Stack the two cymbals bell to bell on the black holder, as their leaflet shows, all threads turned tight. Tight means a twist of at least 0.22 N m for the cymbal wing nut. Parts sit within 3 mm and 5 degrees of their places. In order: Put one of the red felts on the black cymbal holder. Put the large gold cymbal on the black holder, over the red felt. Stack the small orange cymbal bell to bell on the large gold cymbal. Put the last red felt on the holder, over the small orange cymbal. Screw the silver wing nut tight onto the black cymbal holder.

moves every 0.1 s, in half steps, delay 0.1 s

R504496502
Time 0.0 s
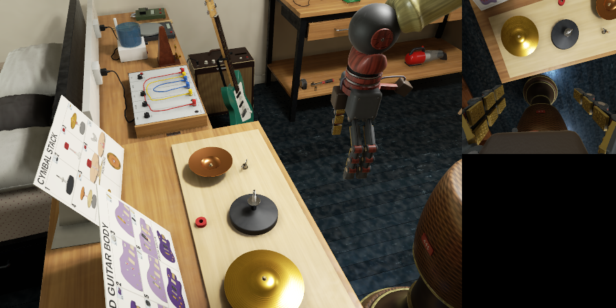C541 R561635401500600500495500600132e655521406

B503495500
B509485500
R499498505 B516473500
B520468500
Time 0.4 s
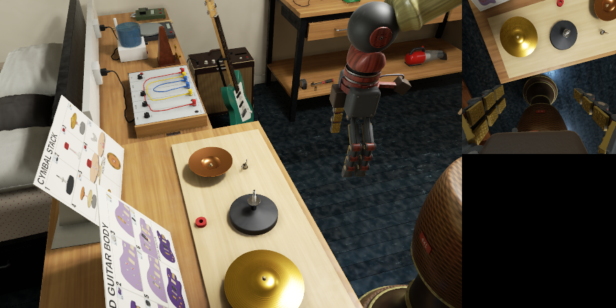C541 R559634403500600501495499600132e654521409

B517472500
hold
hold
hold
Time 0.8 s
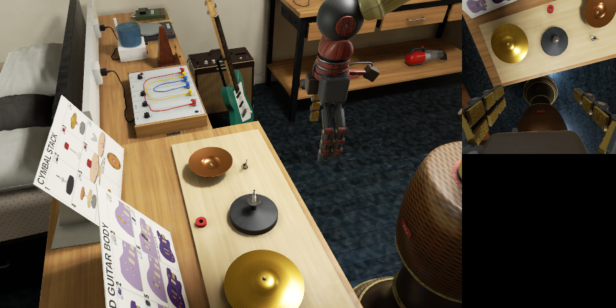C541 R551636416501600499495501600132e647521419

hold
hold
hold
hold
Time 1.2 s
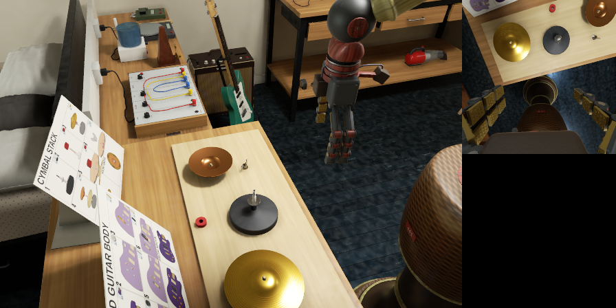C541 R553635412500600500495500600132e647521418

hold
hold
hold
hold
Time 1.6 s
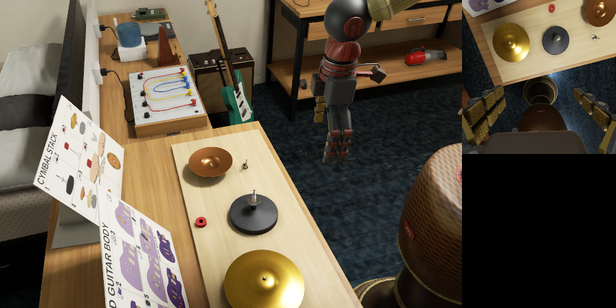C541 R553635413500600500495500600132e647521418

hold
hold
hold
hold
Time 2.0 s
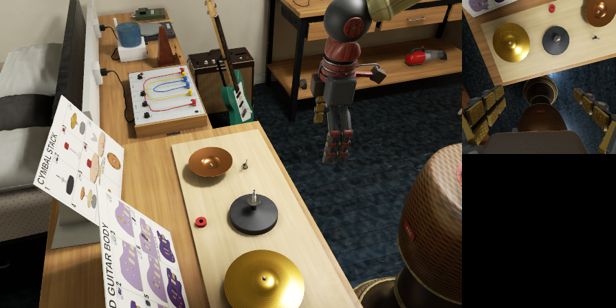C541 R553635413500600500495500600132e647521418

hold
hold
R481520507500500500460
R456546512500500500460
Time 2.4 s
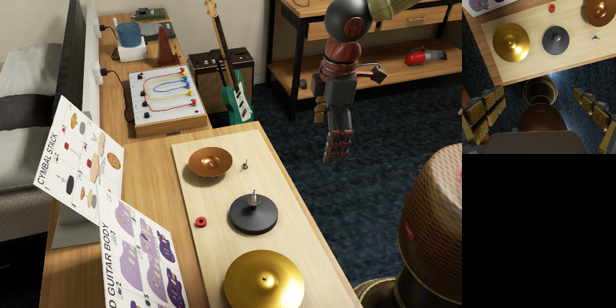C541 R553635413500600500495500600132e647521418

R427576518500500500460
R410588522
R405596525499498503460
R408596525499498503460
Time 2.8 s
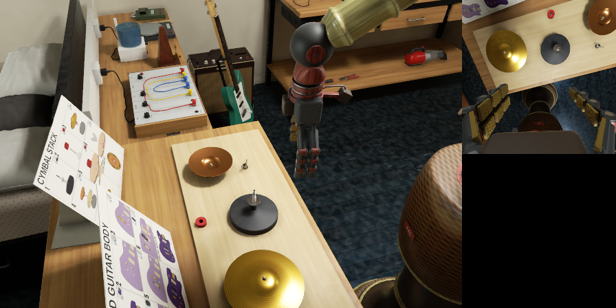C541 R537651416501600500495500600115e629527418

R410596524499498503460
R408596525499498503460
R405596525500498504460
R404596523500498504464
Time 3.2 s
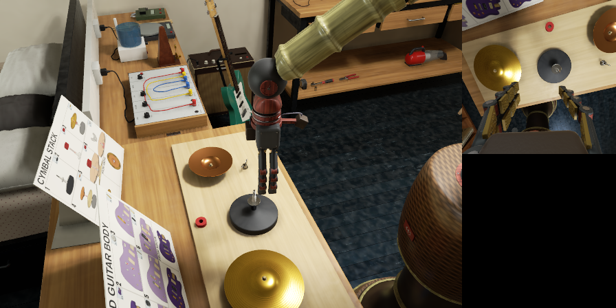C541 R518670421502600499494501600078e606540420

R406598522502496503500
R405598525
R405596525499496503500
R405596525
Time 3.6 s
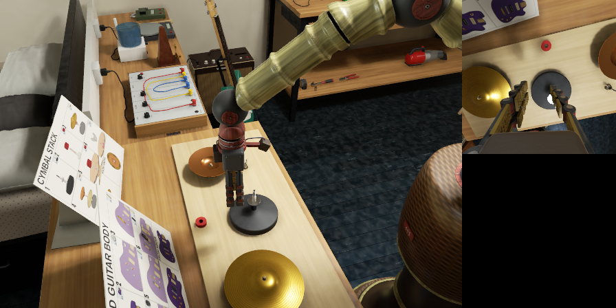C541 R498691425502600500492500600047e586558422

R407594524500496504500
R412594520
R432580515500496504500
R457562510
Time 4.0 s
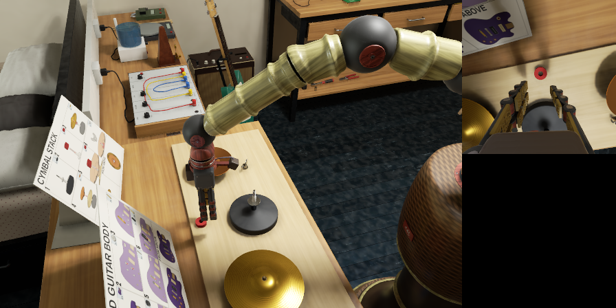C541 R479710429501600500490500599047e570582425

R480532505
hold
hold
hold
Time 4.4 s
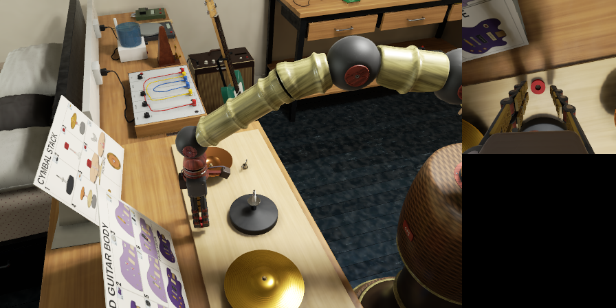C541 R475717430500600500489500599047e565593426

hold
hold
hold
R503494501
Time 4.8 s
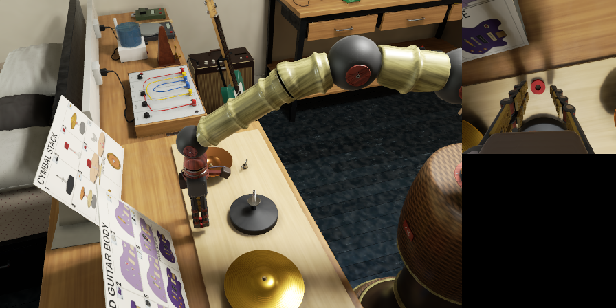C541 R475717430500600500489500599047e565593426

R503492501
hold
hold
hold
R502508499
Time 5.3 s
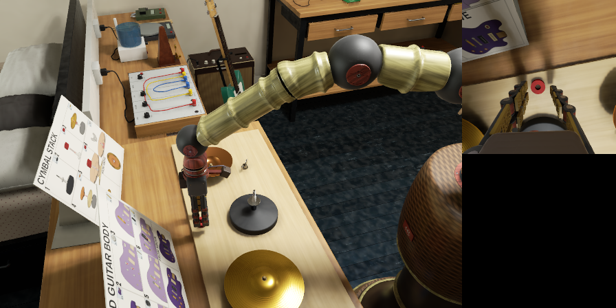C541 R475717430500600500489500599047e565592426

R502518496
R502526496
R502522499
R503514501
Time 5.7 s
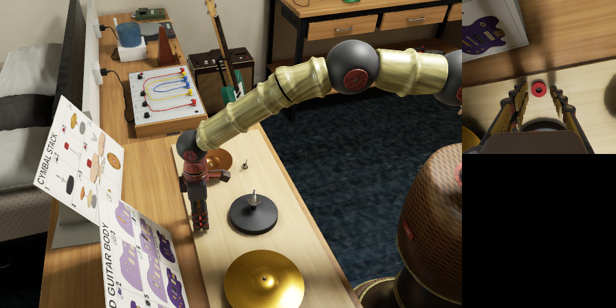C541 R475721429500600500489500599047e565595426

hold
hold
hold
hold
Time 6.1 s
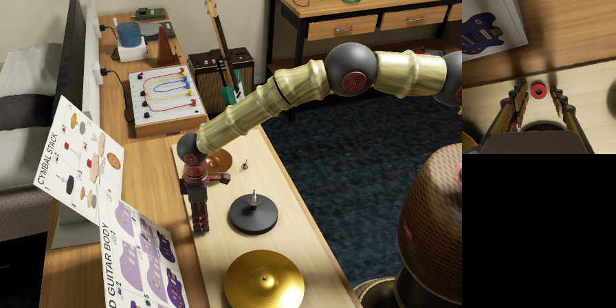C541 R475722430500600500489500599047e564596426

hold
R503496501500500500481
hold
hold
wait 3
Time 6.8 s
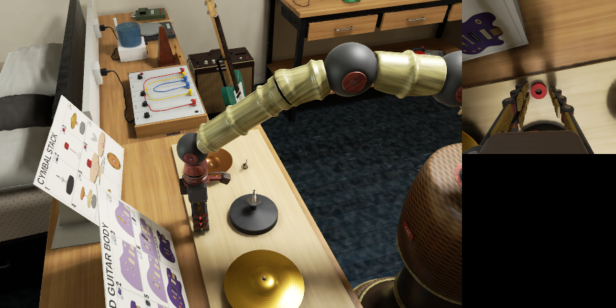C541 R475722430500600500489500599039e564596426

hold
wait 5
R504496500
hold
hold
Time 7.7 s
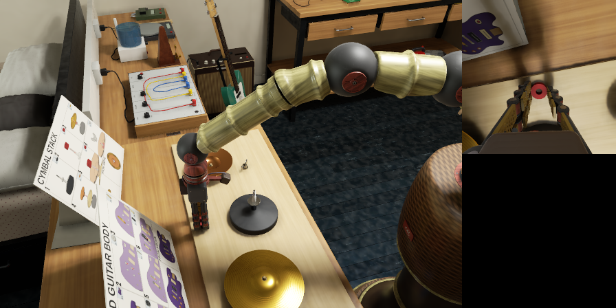C541 R475722430500600500489500599032e564596426

hold
R508466502
R520434502
R549406508
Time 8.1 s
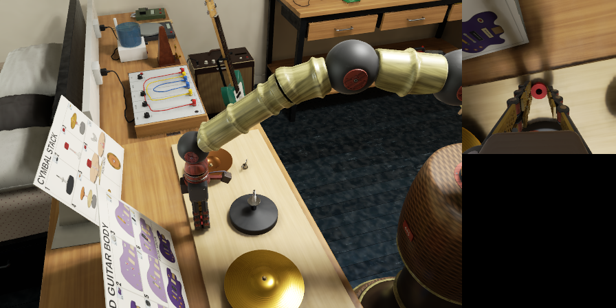C541 R476719430500600500489500599032e565595426

R585404514502502499500
R605406519501504497500
R609408518501506497500
R611416517
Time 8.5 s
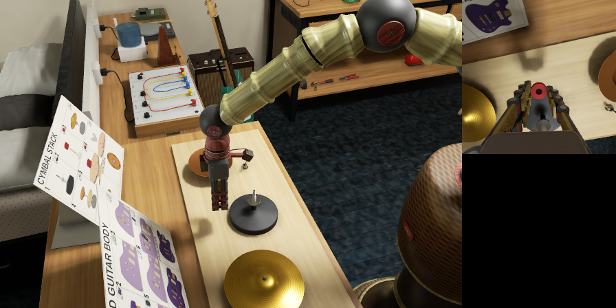C541 R492701432499600500490499600032e576572426

R609428518501504497500
R593462514500504496500
R568496513498504497500
R537514508
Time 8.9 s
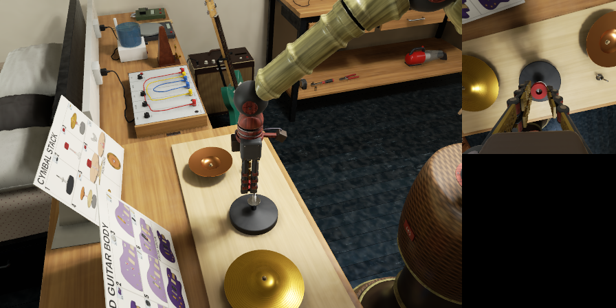C541 R513689435499600500493500600032e592553427

hold
R502496499502500499500
R503496498
hold
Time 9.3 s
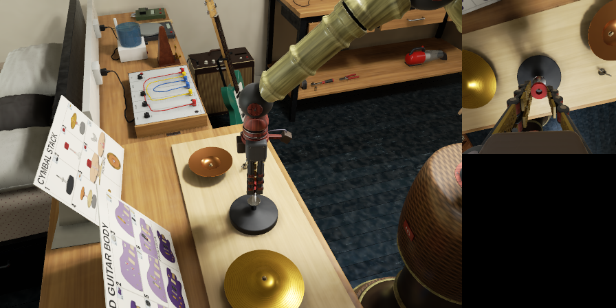C541 R515691436500600500494500600032e593553428

hold
R504502502
R504510502
R504524502498500501500
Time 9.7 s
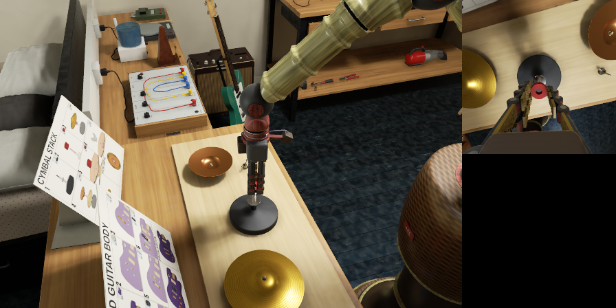C541 R515692436500600500494500600032e593553428

R503532501
R503536501
R502536499
R502536499
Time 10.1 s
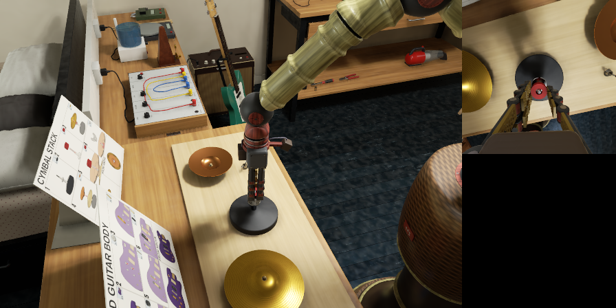C541 R515699436500600500494500600032e591556429

R503532501
R503518501
hold
hold
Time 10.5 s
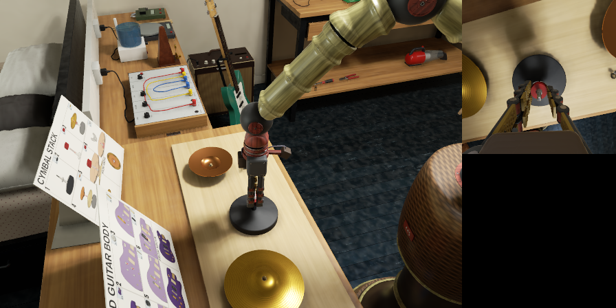C541 R515705436500600500494500600032e588560429

hold
hold
R502498499500500500511
hold
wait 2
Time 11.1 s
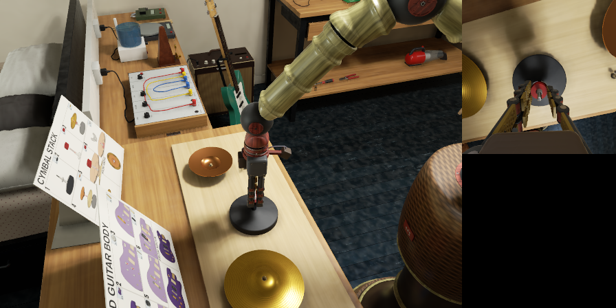C541 R515705436500600500494500600032e588560429

hold
hold
hold
hold
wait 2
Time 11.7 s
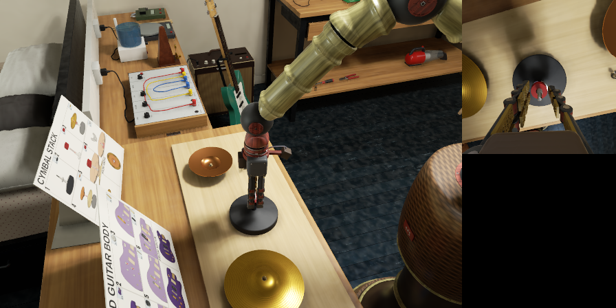C541 R515705436500600500494500600043e588560429

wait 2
R503470501500500500493
R503440505
R507418519500490500500
R515422540500478500500
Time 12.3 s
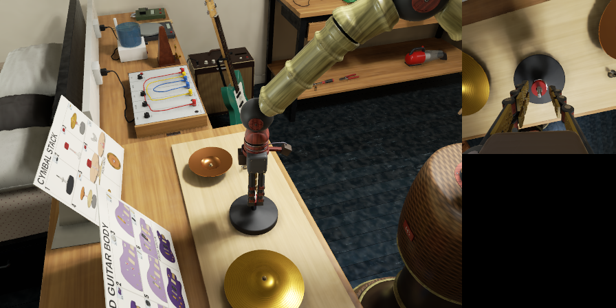C541 R515700436500600500494500600042e590557429

R513456576500460500500
R507498608500444500500
R497534623499436498500
R487546625500436500500
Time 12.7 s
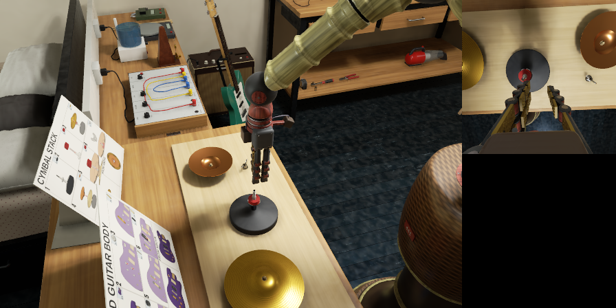C541 R518691449500600500469500595036e595552435

R484552620502438499500
R483554615503438501500
R483556611503440501500
R483556604502444503500
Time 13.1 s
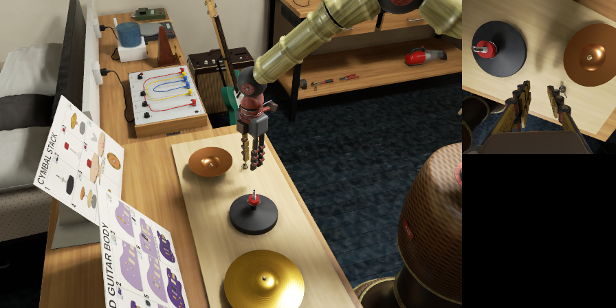C541 R514701474501600499431501572036e589563449

R485554579502458503500
R489546548501472502500
R495526519503486501500
R499508503
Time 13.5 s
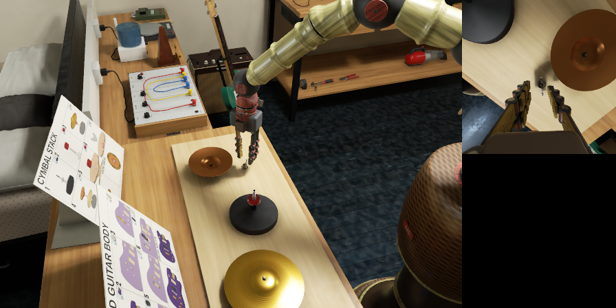C541 R511713491501600499412501548036e584575459

hold
hold
hold
hold
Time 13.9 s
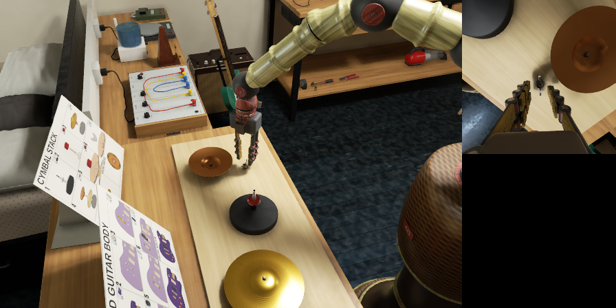C541 R510714492500600500411500546036e583576459

hold
R501496497
hold
hold
hold
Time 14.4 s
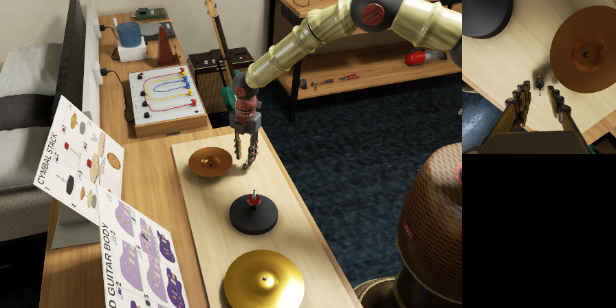C541 R510714492500600500411500546036e583577459

R500510496
R498526497
R500536496
R501534497
R502518496
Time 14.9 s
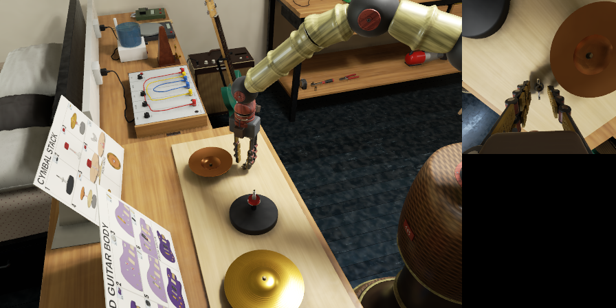C541 R509719491500600500411500546036e581580460

R503504498
hold
hold
hold
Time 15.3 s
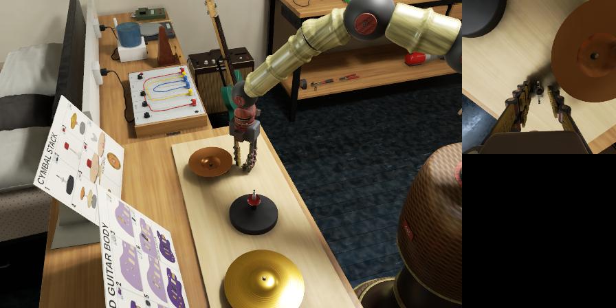C541 R509722491500600500411500546036e581582460

R502498499500500500464
hold
hold
hold
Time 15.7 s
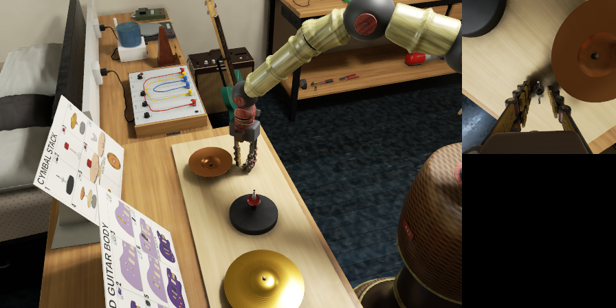C541 R509722491500600500411500546036e581582460

hold
hold
hold
hold
